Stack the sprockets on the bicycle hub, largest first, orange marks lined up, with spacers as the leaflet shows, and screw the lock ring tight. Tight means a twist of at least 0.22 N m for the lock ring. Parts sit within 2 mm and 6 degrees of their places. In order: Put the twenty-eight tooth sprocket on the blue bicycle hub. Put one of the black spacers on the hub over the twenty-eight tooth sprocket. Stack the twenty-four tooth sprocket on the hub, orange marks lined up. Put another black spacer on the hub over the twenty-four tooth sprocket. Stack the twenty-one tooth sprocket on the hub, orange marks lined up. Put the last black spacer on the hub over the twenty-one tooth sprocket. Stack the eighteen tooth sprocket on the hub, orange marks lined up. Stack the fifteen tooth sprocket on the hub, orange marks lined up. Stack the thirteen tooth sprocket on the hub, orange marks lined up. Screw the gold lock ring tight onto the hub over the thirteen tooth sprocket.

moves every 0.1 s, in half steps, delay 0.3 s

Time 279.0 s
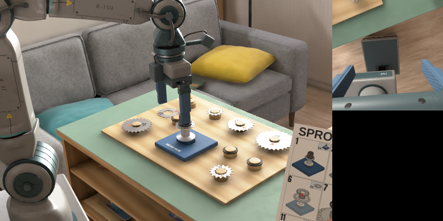C526 R493633517499600500540500409110e406565509

hold
R504500492500498498500
R511498480500498496500
R522496455498494490500
R535494427497490484500
R548492400497486478500
R557492382497484472500
R561490372499484470500
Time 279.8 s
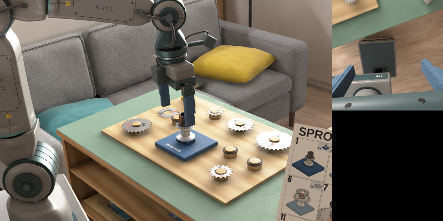C526 R496632511504600500543498410110e407565509

R563488368499484470500
R563488368499484470500
R565490370501484468500
R559490380503486470500
R552490392503490474500
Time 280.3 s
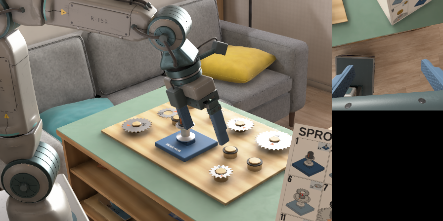C526 R511630481527596501553486416110e410565507

R541492418503492480500
R526494445501496486500
R513496470500498492500
hold
hold
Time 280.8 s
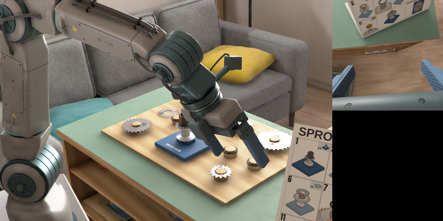C526 R524628455546588507557476422110e424566503

hold
R500500502
hold
B496500505
B485500518
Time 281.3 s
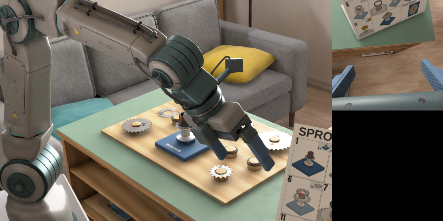C526 R525627453549587508557475422110e427567502

B469499537
R496498500 B455498555
B445497567
R500500502 B440496572
R500500500500498500500 B439496572
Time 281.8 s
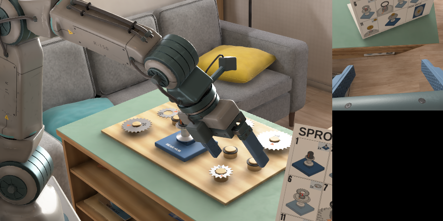C526 R521628458548587511562475426110e422567501

B444496566
B454497553
B468498537
B484499518
R502502500 B500500509
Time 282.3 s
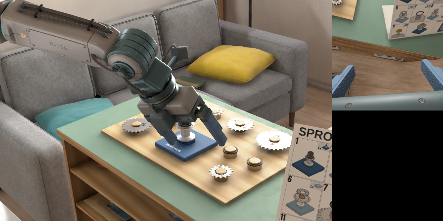C526 R503627474544587522578475443110e397567492

R502502500500502500500 B514500518
B527500538
R502500506 B538502558
B546503571
B549503576
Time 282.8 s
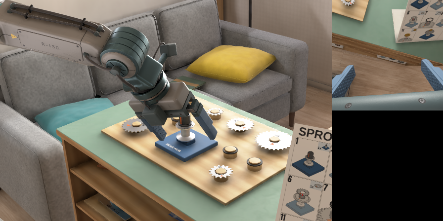C526 R501628481543587525582475448110e391567490

R500500502 B548503573
R500500500500498500500 B544503567
B537502555
R500500498500500500500 B526501538
R498498494 B513501518
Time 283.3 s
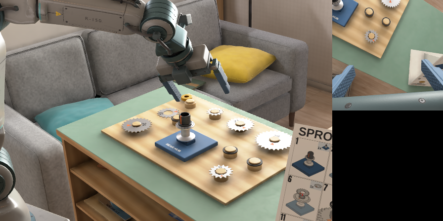C526 R511628532535587534592475469110e402567513

B506501499
R498498492 B509500478
B518500460
R504502502 B527499445
B533499435
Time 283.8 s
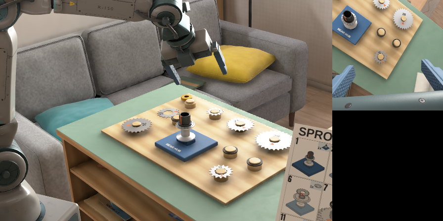C526 R512627552532587537594475478110e406567526

R502500498500502500500 B537498426
B538498423
R500500498 B538497422
B536498428
B531498438
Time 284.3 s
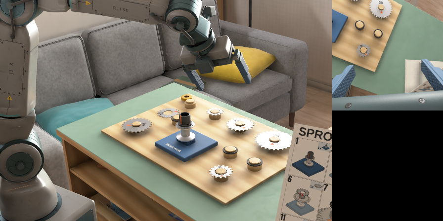C526 R526628537539587530587475458110e415567533

R500500502 B524499453
B516499467
B508500485
R500500502500498500500
hold
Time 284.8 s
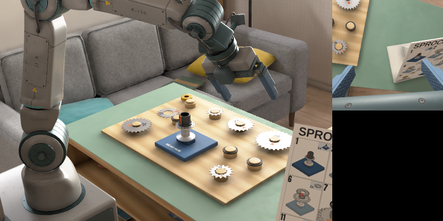C526 R537628519545587520576475440110e429567538

hold
hold
hold
hold
R504508510
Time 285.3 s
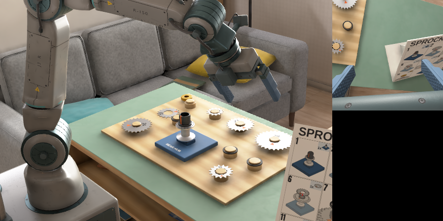C526 R538628517545587520576475440110e431567539

R509516526500500502500
R520534551498500506500
R529548571496500510500
R536564593495500514500
R538572606495500516500
R540578610493500520500
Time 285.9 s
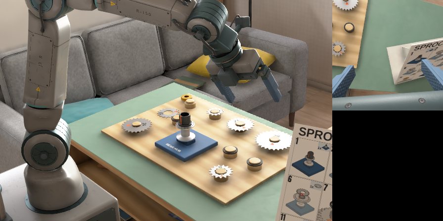C526 R540631522543588520576476440110e432567540

R540580610493500522500
R540580610493502522500
R538580610495502522500
R538580608495502522500
R538582606495504524500
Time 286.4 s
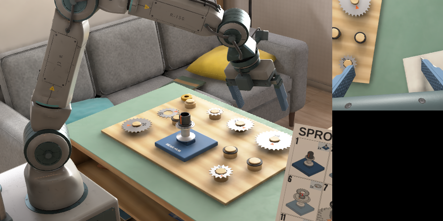C526 R549649548529594515579485441110e447572548

R538584606495504524500
R538586606495504522500
R536590601497504520500
R534592597497504518500
R531588583499504516500
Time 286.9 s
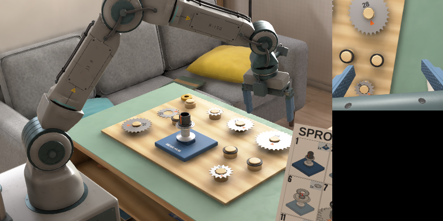C526 R559669575510599509579498439110e469586562

R525580569500504512500
R516560541500502508500
R507540520
R502520504500500502500
hold
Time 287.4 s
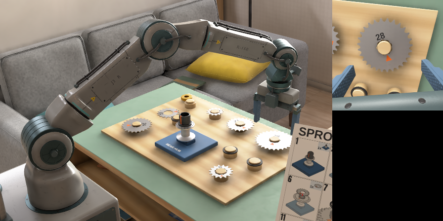C526 R567691597495600506577508436110e487610574

hold
hold
hold
hold
R502504502
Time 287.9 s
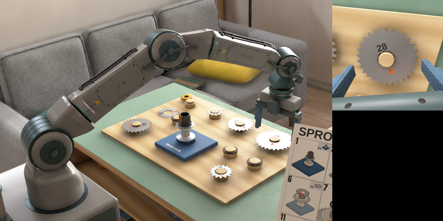C526 R568697600492600506576510436110e490616576

R502512502
R504522502500502500500
R504528502
R504528502
R500524502
R498520502
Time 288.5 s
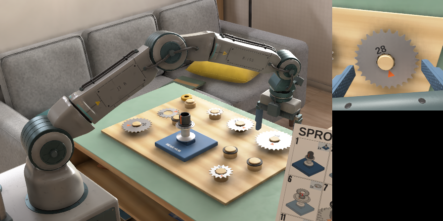C526 R569700600492600506576510435110e491617576

R496514502
R496510504
R496506504
R496504504
hold
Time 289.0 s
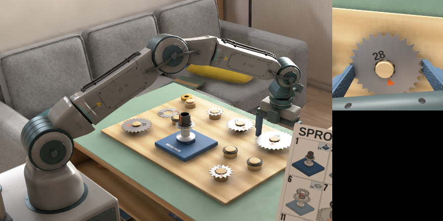C526 R568705601492600506576510435110e492619577

R498502502
R500502500
R500502500
hold
hold
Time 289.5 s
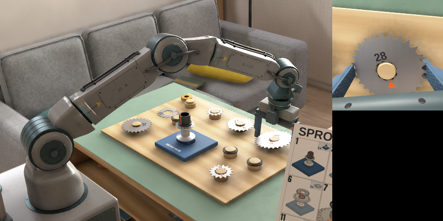C526 R568706601492600506576510435110e491619577

R500502500
hold
R498502502
hold
R496500504
R496502504
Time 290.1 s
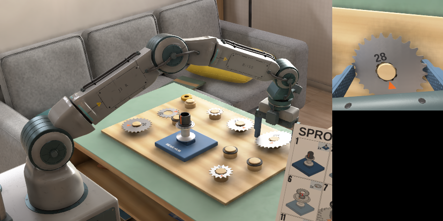C526 R568706601492600506576510435110e492619577

hold
R498502502500500498500
R498502500498500496500
R498502500496500496500
R500504500494500494500
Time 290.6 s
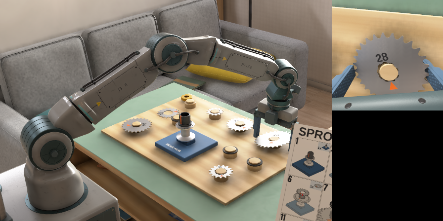C526 R567706602493600506576510435110e491619578

R500506500494500494500e489496518
hold
hold
hold
hold
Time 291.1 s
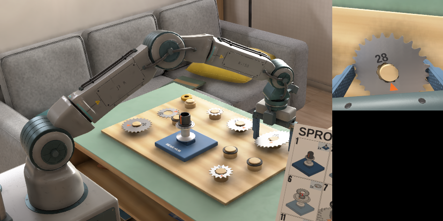C526 R567707602497600503576504435110e489617580

hold
R500500500500500500490
hold
hold
hold
R500494500
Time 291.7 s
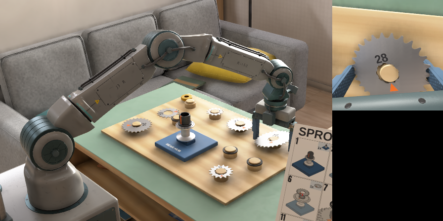C526 R567707602497600502576503435109e489617581

R500484500
R490466502500502500500
R472450503502506502500
R442438504504510504500
R412430507506516506500
R388430510508520508500
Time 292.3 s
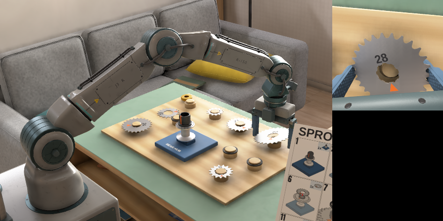C526 R566703602497600503575504434109e488615580

R375436511510524508500
R371444511510526510500
R369448511512526510500
R365454513512526510500
R363462513512524508500
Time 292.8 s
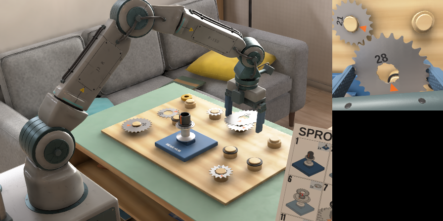C526 R541687604493599510563512423109e471594578

R371476511510522506500
R386492510508518506500
R416510507506512504500
R452522504504508502500
R480522503
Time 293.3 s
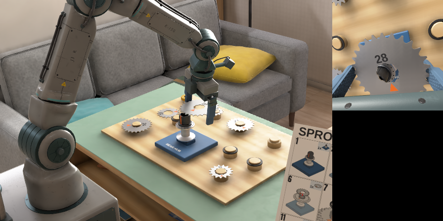C526 R509678607490597521545523414109e447575568

R496512500500502502500
R500502500
hold
hold
R502500502
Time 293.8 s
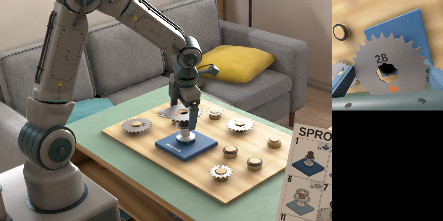C526 R499682607490597524540526412109e441572565

R504500506
R506500508
R504502506
R502504502
R500506500
R500508500
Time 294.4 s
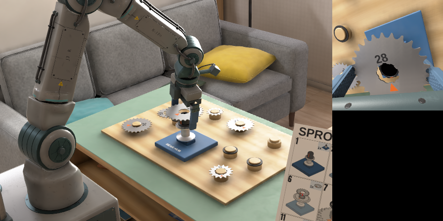C526 R500682609489597524540526412109e442573566

R500506500
R500504500
R500502498
R500502498
R500502500
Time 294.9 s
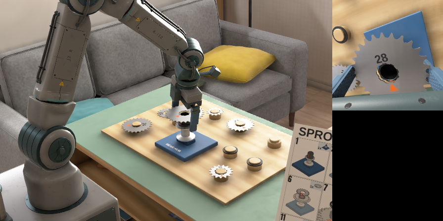C526 R500684609489597524540526412109e443573567

R500504500
hold
R500504500
R500506500
R500510500
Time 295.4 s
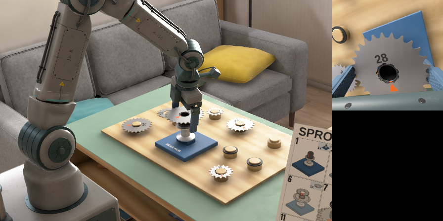C526 R500685609489597524540526412109e443574567

R500510500
R500510500
R500510500
R500512500
R500512500
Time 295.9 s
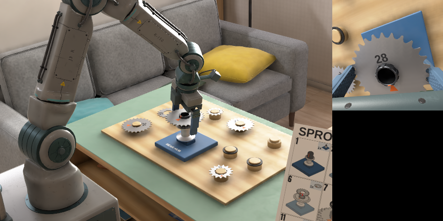C526 R500687609489597524540526412109e444574568

R500512500
R500508500
R500506500e500504510
R500504500
R500504500
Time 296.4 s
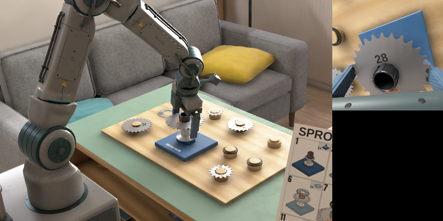C526 R500690609490597524540526412109e446575569

hold
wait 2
R500500500500500500510
hold
R498500500502500502500
R498500502508500504500
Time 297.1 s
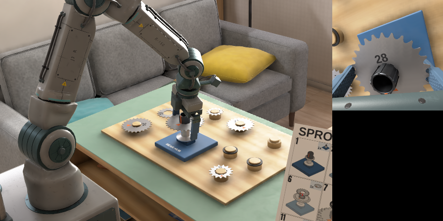C526 R500691609489597524540526412109e446576570

R500496500510500504500
R502490498508500502500
R502478494
R504468490
R507452484
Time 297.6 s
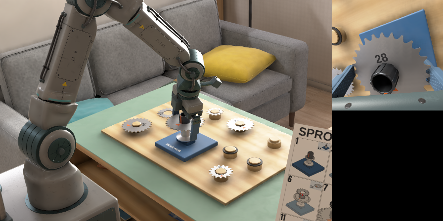C526 R500691609487595528539530413110e447576569

R509438480
R523440475496500498500
R549464470490500496500
R575498465484500493475
R594528458478500491500
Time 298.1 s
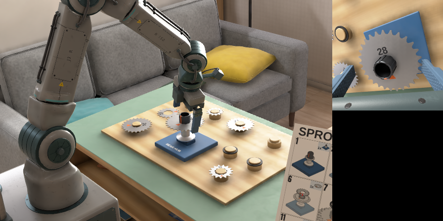C526 R502681606487595529539532414110e443573564

R600550454474500489460
R596566456474500489472
R579572463476500489500
R557572472480500491500
R533560483486500491500
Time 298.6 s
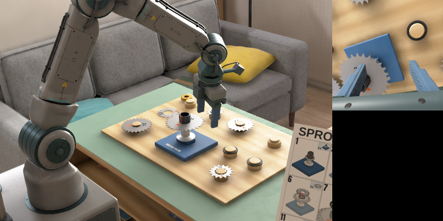C526 R520682597493599515541517410068e451578569

R514544493
R504524496496500498500
hold
hold
hold
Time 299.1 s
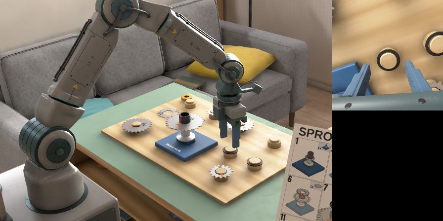C526 R533697590500600501541501409057e463587577

hold
R500510500
R500520500
R500526500
R500522500502500498493
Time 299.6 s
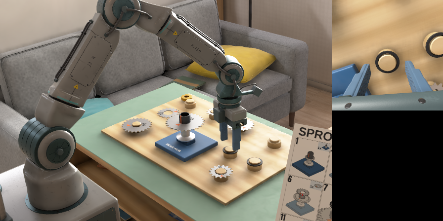C526 R533698590500600500541500409057e463588578

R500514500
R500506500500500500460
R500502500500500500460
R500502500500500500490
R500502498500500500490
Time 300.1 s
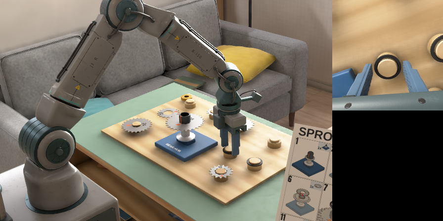C526 R533703590501600500541500409042e465589579

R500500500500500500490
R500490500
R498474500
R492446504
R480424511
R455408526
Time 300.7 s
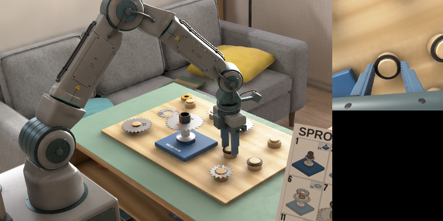C526 R533703590501600500541500409042e465589578

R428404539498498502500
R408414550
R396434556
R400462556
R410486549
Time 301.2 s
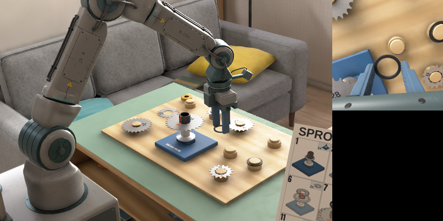C526 R525684595501600500542500409042e452580575

R441510532
R469520517
R492516506
R498508502
hold
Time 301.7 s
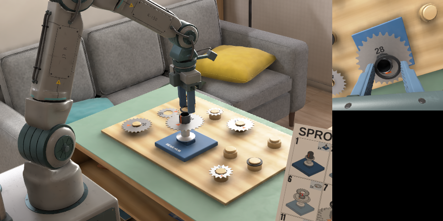C526 R502676607500600499542499409042e436572570

hold
hold
R500500500
R500504500502500498500
R500508500
hold
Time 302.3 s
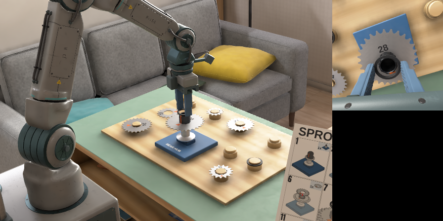C526 R501678608500600500542500409042e436573571

R500506500
hold
R498506498
R500504500
R500506500
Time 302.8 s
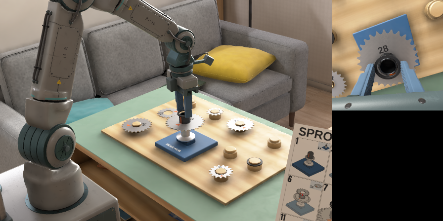C526 R501680608501600500542500409042e437573571

R500508500e500504512
R500512500
R500512500
R500512500
R500512500
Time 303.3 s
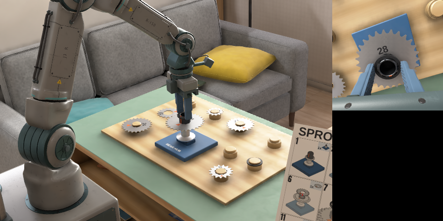C526 R501681607501600501542500409042e437573572

R500512500
R500512500
R500512500
R500508500
R500504500
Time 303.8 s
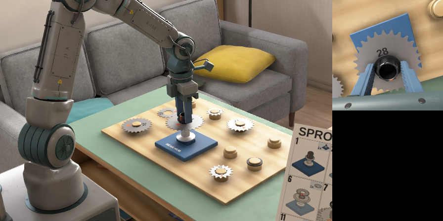C526 R501684607501600500542500409042e437574574

hold
hold
R500500500500500500513
hold
hold
hold
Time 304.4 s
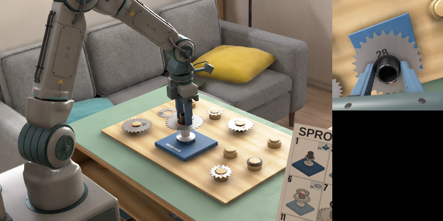C526 R501686607501600500542500409042e438574575

R500494500
R500482500500498500500
R490462508500496500500
R475444519500492500500
R450448542500486500516
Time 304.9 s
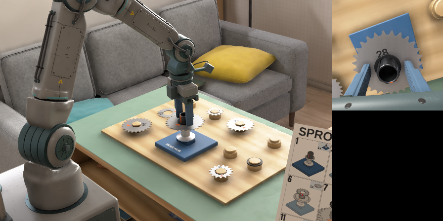C526 R501685608501600500542500409055e438574574

R425476563500480502500
R407512578500478502530
R403538580498476502500
R407556578500476500516
R411568575500476500500
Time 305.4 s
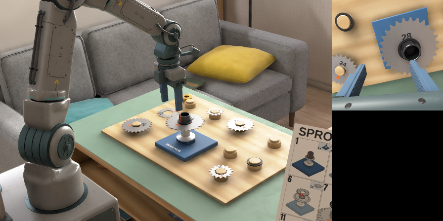C526 R490676617500600501552500415086e431571570

R421570567500480500500
R434566557500484500500
R452556540502488502500
R471542523
R488524510
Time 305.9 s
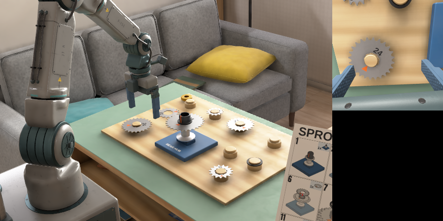C526 R468691635501600499568499426110e428575580

hold
R500502500500498500500
hold
R500500498500500500500
R500502498
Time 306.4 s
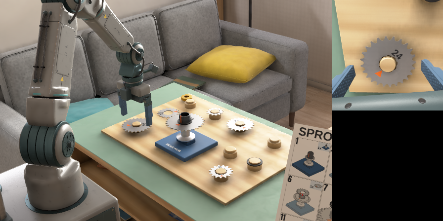C526 R462699640500600500570500429110e428578588

R498510498
R498518498
R498524498500502500500
R500524498500502500495
R500516498
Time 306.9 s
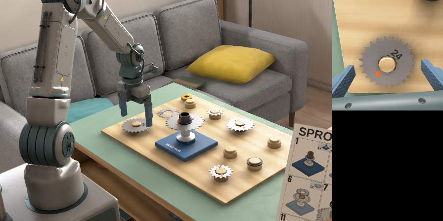C526 R462700640500600500571500429110e428578588

R500508500500500500460
R500502500500500500460
R500500500500500500490
R500500500500500500490
R500498500500500500490
